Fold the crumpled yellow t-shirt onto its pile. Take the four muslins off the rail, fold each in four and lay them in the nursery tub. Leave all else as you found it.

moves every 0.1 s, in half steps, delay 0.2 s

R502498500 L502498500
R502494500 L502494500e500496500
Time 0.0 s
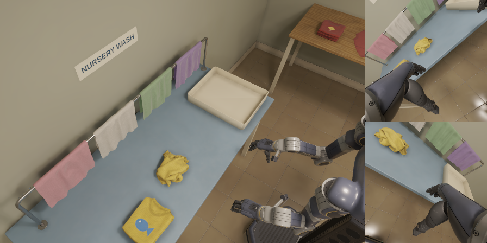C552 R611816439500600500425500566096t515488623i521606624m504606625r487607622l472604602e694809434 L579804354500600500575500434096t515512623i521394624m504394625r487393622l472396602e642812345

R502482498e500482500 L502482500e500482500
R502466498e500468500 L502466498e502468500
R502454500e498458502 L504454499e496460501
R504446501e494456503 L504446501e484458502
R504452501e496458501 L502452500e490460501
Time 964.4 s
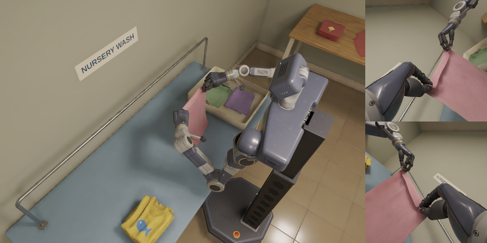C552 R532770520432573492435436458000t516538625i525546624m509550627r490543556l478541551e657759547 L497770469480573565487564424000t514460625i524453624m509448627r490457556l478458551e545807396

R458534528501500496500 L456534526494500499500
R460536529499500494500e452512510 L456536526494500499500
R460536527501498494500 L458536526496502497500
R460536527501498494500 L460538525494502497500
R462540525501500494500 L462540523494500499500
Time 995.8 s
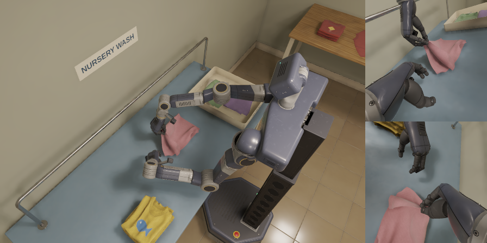C552 R475817476531593521424538447000t514538626i523548625m506552626r490543556l478542551e553746489 L472831434524596517527510404062t515492624i524415626m506415625r490460566l479461559e538803393

hold
hold
hold
R504498499500500502500
R495510495494504511500
R487524492487510520500
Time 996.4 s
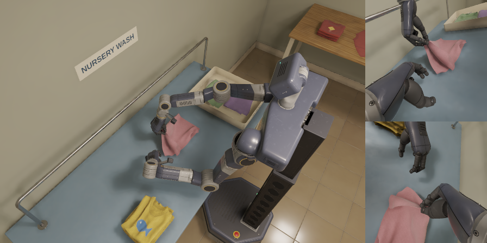C552 R476817476531593521424537447000t514538626i523548625m506552626r490543556l478542551e554746492 L472831434524596517527510404062t515492624i524415626m506415625r490460566l479461559e538803393

R483530492484512526500e513518554
R481530489484510526500
R483530490484510526500
R484530488484510526500 L502498498
R485532490487510524500
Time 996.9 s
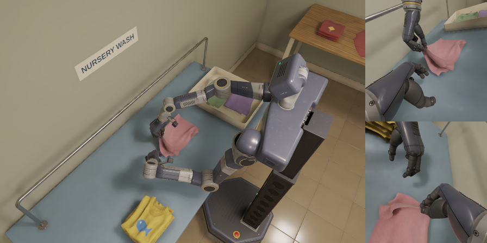C552 R470825473513599508414515451000t514538626i523547625m506552626r490543556l478542551e557751504 L472831434524596517527510404062t515492624i524415626m506415625r490460566l479461559e538804393

R487534490489510523500
R487534492491508521500
R485536490491508521500
R485536490491508519500
R488536488491506519500
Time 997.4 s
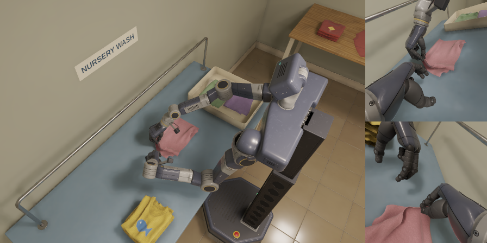C552 R464834470492600497409491459000t514538626i523547625m506552626r490543556l478542551e561761506 L472831434524596517527510404062t515492624i524415626m506415625r490460566l479461559e538804393

R489536490491506519500
R493536493494508517500
R498522498496506512500
R502506500
R504498501
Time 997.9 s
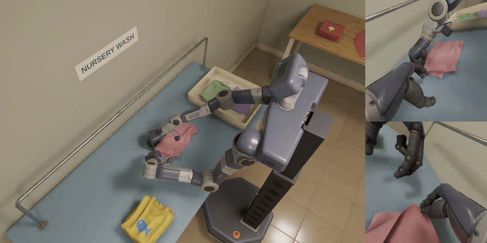C552 R459845467475596490410474466000t514538626i523547625m506551626r490543556l478542551e564772499 L472831434524596517527510404062t515492624i524415626m506415625r490460566l479461559e538804393

hold
hold
hold
R506496501 L504498501
R508496503 L506498503 B500502500
R511496508 L509498507 B501504500
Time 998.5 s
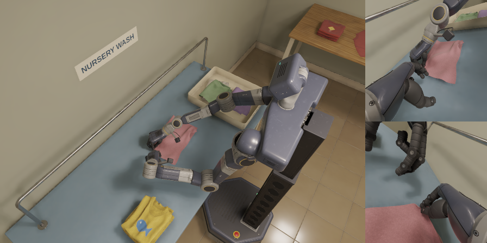C552 R459845467474596490410473466000t514538626i523547625m506551626r490543556l478542551e565773499 L472831434524596517527510404062t515492624i524415626m506415625r490460566l479461559e538804393

R513496508 L511498510 B501506500
R513498510 L512500512 B501507501
R516498512e504494527 L514500514 B501509501
R520496517 L516498516 B502510500
R520496519 L518498519 B502512500
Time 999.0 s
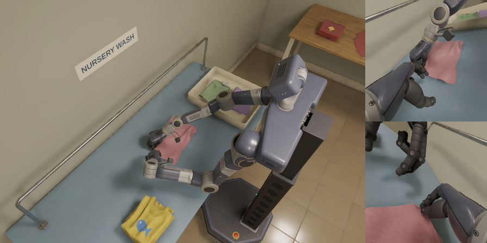C552 R459845467474596490410473466000t514538626i523547625m506551626r490543556l478542551e563772502 L473831434524596517527510404062t515492624i524415626m506415625r490460566l479461559e537805391

R522498519 L521498521 B502513501
R523498521 L523500521 B502514501
R525496522 L523498521 B502514501
R527496524 L523498523 B502515501
R527498524 L523498525 B503515501
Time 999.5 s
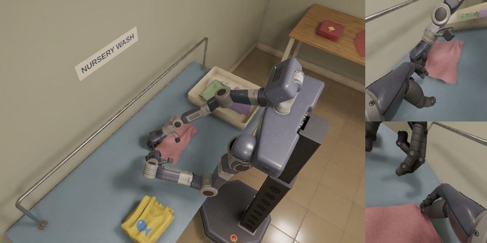C552 R459845467474596490410472466000t514538626i523547625m506551626r490543556l478542551e562771506 L472831434524596517528510404062t515492624i524415626m506415625r490460566l479461559e537806387

R525498524 L525498526 B503516500
R525498524 L525500526 B503516501
R525496524e514488528 L523498523 B502515501
R525496522e513486526 L523498521 B502515501
R525496522e517494525 L525498524 B502514500
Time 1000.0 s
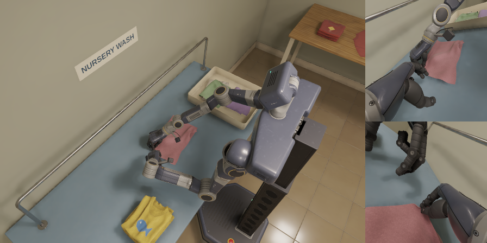C552 R459845467474596490410472466000t514538626i523547625m506551626r490543556l478542551e560769508 L472831434524596517528510404062t515492624i524415626m506415625r490460566l479461559e535807381

R524498519e517500521 L521498521 B502513500
R522498519e518502519 L520500519 B502513501
R520496517500502500500e518502517 L518498519 B502512501
R518498513e514502514 L516498516 B502510501
R516498512e512502512 L514500512 B502508500
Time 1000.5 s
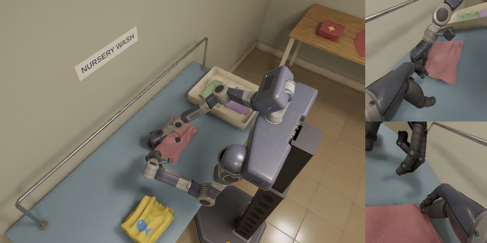C552 R459845467474596490410472466000t514538626i523547625m506551626r490543556l478542551e559768509 L473831434524596517528510405062t515492624i524415626m506415625r490460566l479461559e533808376

R514498512e511504510 L512500512 B501507500
R511498508e509504505 L511498510 B500506500
R510498503e506504503 L509498505 B500504500
R506496501e504504501
Re502504498
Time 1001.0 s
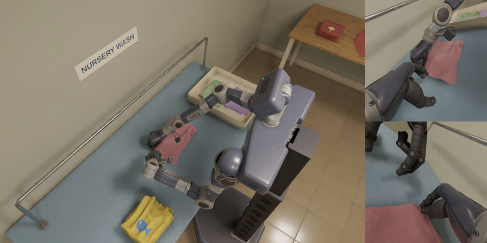C552 R459845467474596490410473466000t514538626i523547625m506551626r490543556l478542551e559767508 L472831434524596517528510405062t515492624i524415626m506415625r490460566l479461559e533809373

L502498502
hold
hold
hold
R502496498t503520493
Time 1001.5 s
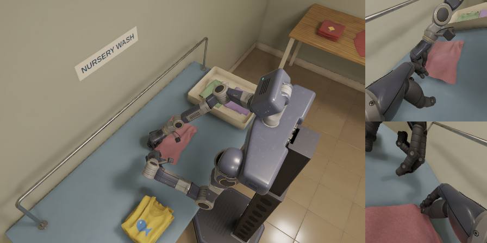C552 R459845467474596490410473466000t514538626i523547625m506551626r490543556l478542551e559768508 L473831434524596517528510405062t515492624i524415626m506415625r490460566l479461559e533808373

R504494501t502511496i500502500m500500498r500499502l500499501
R504492501t501493499i502517502m501514500r500497506l501499503
R502492500t501481499i501526501m500521500r500498508l501498507
R502492500t502477499i501526499m500522500r500499507l500499504
R502492500t501485500i499516499m500512500
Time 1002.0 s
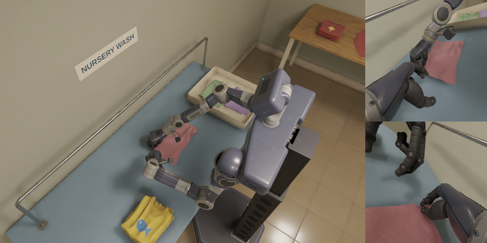C552 R459844467474596490410473466015t515532625i524561627m506564625r490541561l479540555e559767509 L473831434524596517528510405062t515492624i524415626m506415625r490460566l479461559e533808373

Rt500494500i499506500r500500502l500500502
R502494498
hold
hold
Rl501499501
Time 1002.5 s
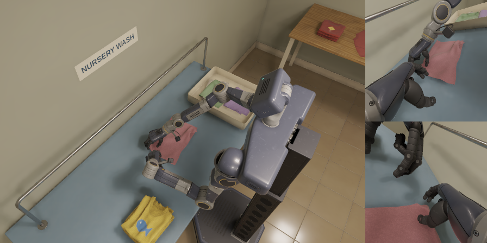C552 R459843468474596490410473466044t515517625i523577626m506576625r490541566l479539559e559766509 L473831434524596517528510405062t515492624i524415626m506415625r490460566l479461559e533808373

hold
hold
hold
R502496498
R500496498
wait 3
R502490498503490494500t500499500i500501500m500502500
R501482496508478487500
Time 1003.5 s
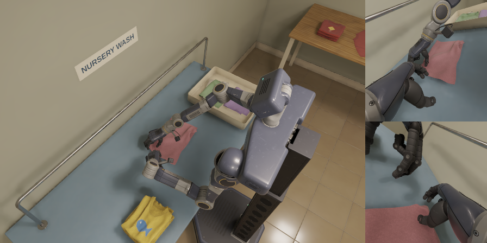C552 R458843468474596490410473466044t515517625i523577626m506576625r490541566l479539559e559766509 L473831434524596517528510405062t515492624i524415626m506415625r490460566l479461559e533808373

R503480496508474485500
R503482496508474485500
R504486499508474487500
R506488501508472489500
R510492501507472491500
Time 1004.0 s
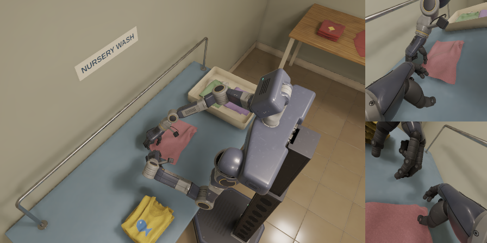C552 R459839467488599493417486447046t515516625i523577626m506578625r490541566l479539559e556766506 L473831434524596517528510405062t515492624i524415626m506415625r490460566l479461559e533808373

R512492504507472491500
R513494508509472491500
R515496508507476491500
R512498504505486495500
R506498501502494498500
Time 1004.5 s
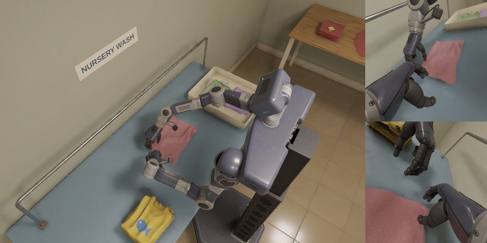C552 R462838469498600499433498426046t515516625i523578626m506578625r490541566l479539559e551764501 L473831434524596517528510405062t515492624i524415626m506415625r490460566l479461559e533808373

hold
hold
R499506508
R494516513502500498500
R494522511
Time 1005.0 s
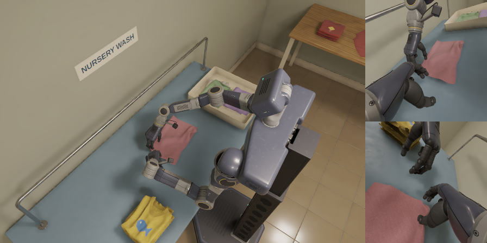C552 R462838469500600500437500423046t515516625i523578626m506578625r490541566l479539559e550764500 L473831434524596517528510405062t515492624i524415626m506415625r490460566l479461559e533808373

R497524508
R499524504
R504524503
R504524501
R504524501502502500500
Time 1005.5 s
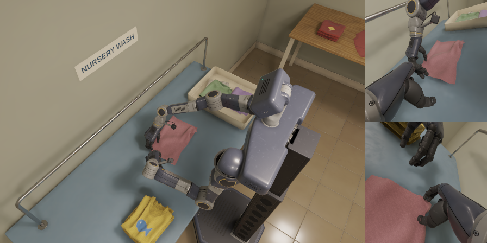C552 R461845472501600501437501422046t515516625i523578626m506578625r490541566l479539559e547767493 L473831434524596517528510405062t515492624i524415626m506415625r490460566l479461559e533808373

R504514499
hold
hold
Rt500502500i500498500m500499500
Rt500506500i500494500m500495500
Ri500494500
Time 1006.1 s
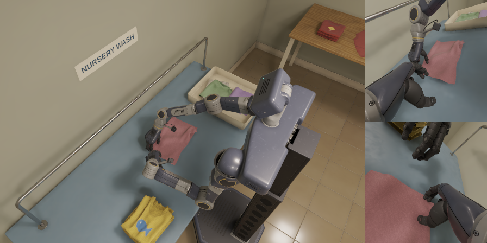C552 R461849472501600501436502423046t515516625i523577626m506578625r490541566l479539559e546768490 L473831434524596517528510405062t515492624i524415626m506415625r490460566l479461559e533808373

Rt500505500i500493500m500495500
Rt500505500i500493500m500495500
Rt500505500i500493500m500495500
Rt500505500i500493500m500495500
Rt500506500i500493500m500495500
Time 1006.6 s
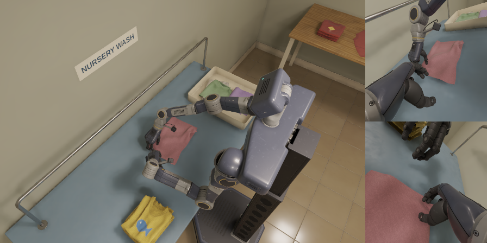C552 R461849472501600502436502423028t515525625i523566626m506570625r490541566l479539559e546768490 L473831434524596517528510405062t515492624i524415626m506415625r490460566l479461559e533808373

Rt500506499i500493499m500495500
Rt500506499i500493499m500495500
Rt500505500i500494500m500495500
Ri500495500m500495500
Rt500504500i500495500m500495500
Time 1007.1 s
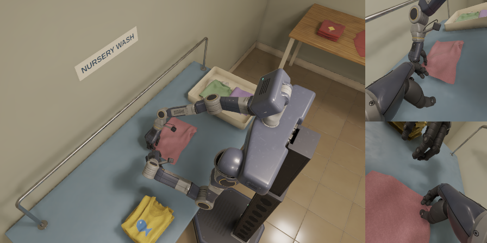C552 R461849472501600502436502423011t515533624i524556626m506562625r490541566l479539559e546768490 L473831434524596517528510405062t515492624i524415626m506415625r490460566l479461559e533808373

Rt500505500i500494499m500494500
Rt500505500i500494499m500494500
Rt500505500m500494500
Rt500506499m500494499
Rt500507499m500493499
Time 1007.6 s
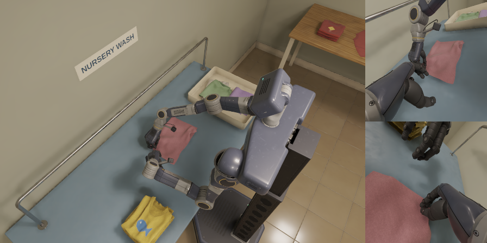C552 R461849472501600502436502423000t515538625i524548625m507554626r490541566l479539559e546768490 L473831434524596517528510405062t515492624i524415626m506415625r490460566l479461559e533808373

Rt500508499m500493499
Rt500506499m499497498
Rt500511496i499496498m499494496r500500499l500500499
Rt501517494i498493497m498491495r500500497l500500497
Rt501519493i497492497m499490495
Rr500500497l501501497
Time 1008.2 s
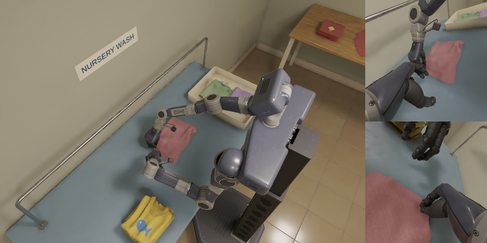C552 R461849472501600502436502423000t515539625i524547625m507552626r490541565l479539559e546768490 L473831434524596517528510405062t515492624i524415626m506415625r490460566l479461559e533808373

Rr500500497
Rl501501498
Rr500500497l500500498
Rl500500498
Rr500501497l500500498
R504488499l500501498
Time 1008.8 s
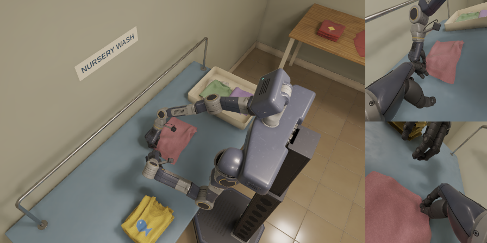C552 R461849472501600502436502423000t515540625i524546624m507552626r490540559l479540553e546768490 L473831434524596517528510405062t515492624i524415626m506415625r490460566l479461559e533808373

R508478499r500501498e505486525
R510472501e508484529
R510470503r499501499l500501499e509488525
R510470501
R510470501r500501499
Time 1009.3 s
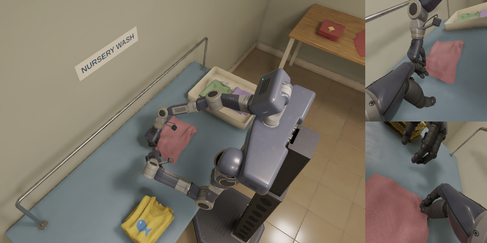C552 R462844472501600502436502423000t515540625i524546624m507552626r490542557l478541551e548765496 L473831434524596517528510405062t515492624i524415626m506415625r490460566l479461559e533808373

R510470499r500501499
R510472499
R506482501
R504492501
hold
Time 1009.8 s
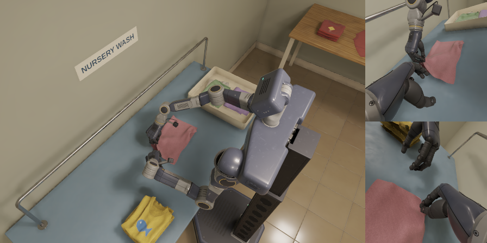C552 R463837473501600502436502423000t515540625i524546624m507552626r490543556l478542551e551763502 L473831434524596517528510405062t515492624i524415626m506415625r490460566l479461559e533808373

hold
R510486501500502498500
R516472504500504498500
R517466506502504500500
R517466506502504498500
R518466504502504498500e511474524
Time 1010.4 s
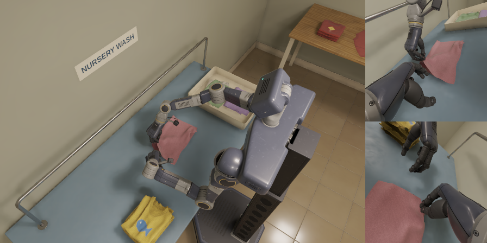C552 R465833473502600502435503424000t515540625i524546624m507552626r490543556l478542551e553760507 L473831434524596517528510405062t515492624i524415626m506415625r490460566l479461559e533808373

R518466504500504498500e511472524
R518466504500506498500
R518466504502506498500
R518466504500508498500
R518468504500510500500
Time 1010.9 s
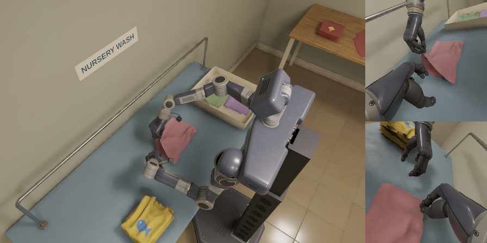C552 R470824475503600504431505427000t515540625i524546624m507552626r490543556l478542551e557753514 L473831434524596517528510405062t515492624i524415626m506415625r490460566l479461559e533809373

R516466502500512500500
R516466502500512500500
R518466502500510500500
R518470502500510500500e510472514
R510482501
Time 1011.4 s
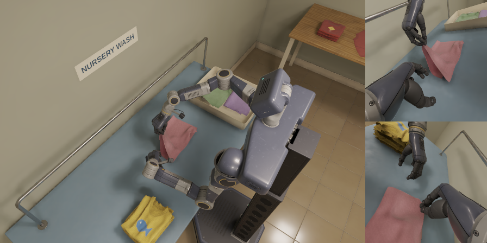C552 R474815476504600503424505435000t515540625i524546624m507552626r490543556l478542551e562747519 L473831434524596517528510405062t515492624i524415626m506415625r490460566l479461559e533809373

R504494499
hold
R502498498
hold
hold
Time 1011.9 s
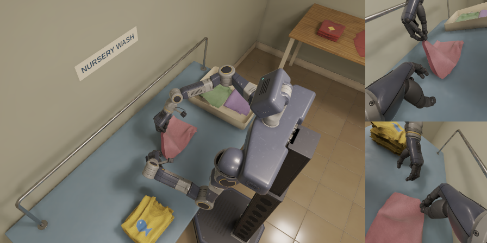C552 R475812476504600503422505438000t515540625i524546624m507552626r490543556l478542551e563744520 L473831434524596517528510405062t515492624i524415626m506415625r490460566l479461559e533809373

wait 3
R506488499500504502500
R508478497500508502500
R510474497498510502500
R510476497498510502500
R506486499
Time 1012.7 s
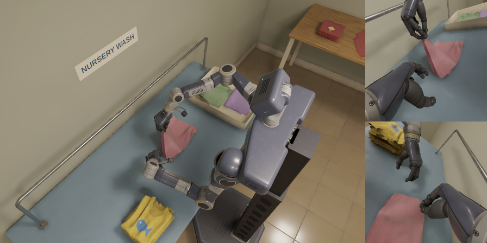C552 R476809476503600503420504441000t515540625i524546624m507553626r490543556l478542551e565741522 L473831434524596517528510405062t515492624i524415626m506415625r490460566l479461559e533809373

hold
R502498498
hold
hold
hold
L492500511502494488500t500505500i500494500m500494500
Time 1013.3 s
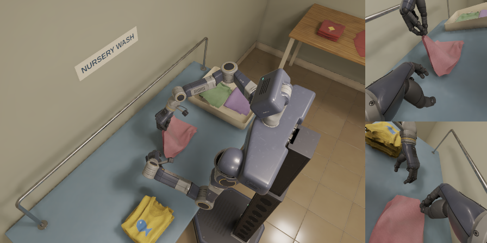C552 R477807476503600502418503443000t515540625i524546624m507553626r490543556l478542551e566740523 L473831434524596517528510405062t515492624i524415626m506415625r490460566l479461559e533809373

L481500522503488476500t500507500i500492500m500492500
L480500526502486472500
L485502524502486472500
L491502523504486472500
L495500522504486472500
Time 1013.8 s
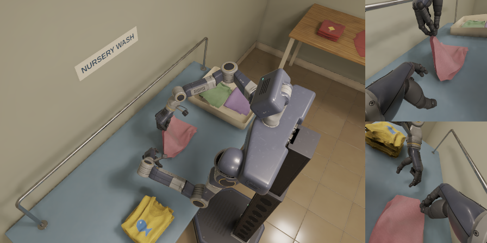C552 R477807476503600502418503443000t515540625i524546624m507553626r490543556l478542551e566740523 L469831440541589521539504408076t515498624i524407626m506407625r490460566l479461559e525806375

L499502522504486472500
L501504520504486472500
L505504519504486474500
L509504519503488478500
L518508519502492486500
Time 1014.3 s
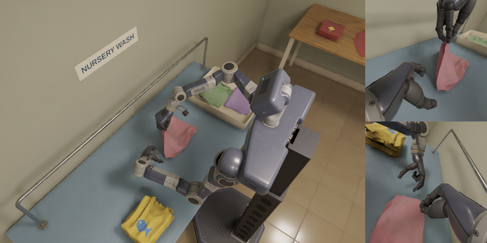C552 R477807476503600502418503443000t515540625i524546624m507553626r490543556l478542551e566740523 L469831446559574531551495414077t515499624i524407626m506407625r490460566l479461559e521805378

L526510518
L532516519
L532518519
L530518516
L528518516
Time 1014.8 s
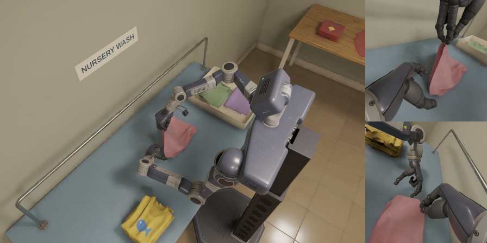C552 R477806476503600502418503443000t515540625i524546624m507553626r490543556l478542551e566740523 L476835452563570534553493416077t515499624i524407626m506407625r490460566l479461559e525806378

L526518516
L524514513
L523514511
L519514509
L511508506
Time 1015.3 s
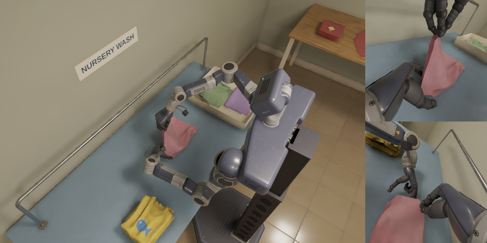C552 R477806476503600502418503443000t515540625i524546624m507553626r490543556l478542551e566740523 L482840456563570534553493416077t515499624i524407626m506407625r490460566l479461559e530808377

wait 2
L502498498
Lt500496500i500502500m500504500
Lt500495500i500503500m500505500
Lt500495500m500505500
Lt500495500i500503500m500505500
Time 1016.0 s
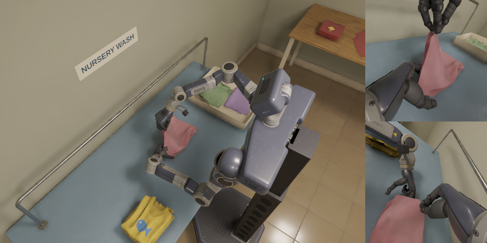C552 R477807476503600502418503443000t515540625i524546624m507553626r490543556l478542551e566740523 L484841457563570534553493416073t515497624i524408626m506409625r490460566l479461559e531808377

Lt500496500i500503500m500505500
Lt500496500i500503500m500505500
Lt500496500i500503500m500505500
Lt500496500i500503500m500505500
Lt500496500i500504500m500505500
